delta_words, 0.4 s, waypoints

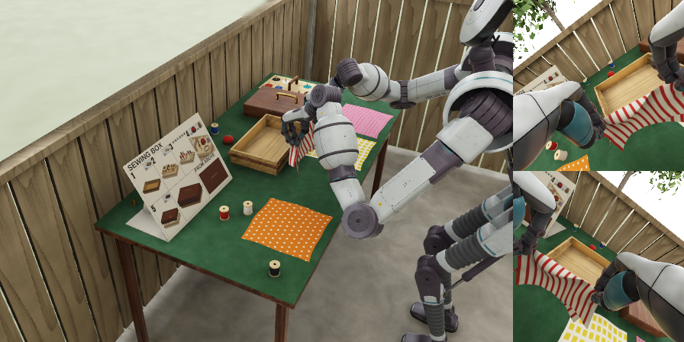R 246 977 1739, 1 100 1, -89 1 45, 0, tips 26 55 152, 30 73 153, 10 62 155. L 150 976 1571, 1 100 0, 90 0 -45, 0, tips 18 -45 152, 29 -54 152, 11 -60 154. Base. Camera 1158, 0 58 81, 100 -1 0

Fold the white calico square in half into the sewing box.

R right 3 down 6 away 12 tipaway 0t500534483i499483493m497486492 L right 3 down 6 away 11t508468487i499517491m496510493 B500500500
